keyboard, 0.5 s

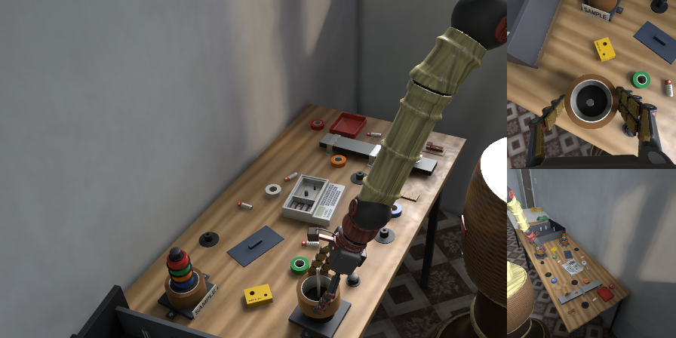R 42 991 791, -41 91 4, 10 0 100, 100. Base. Camera 1082, -7 61 79, 99 11 0

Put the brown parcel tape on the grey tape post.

> f28 x10
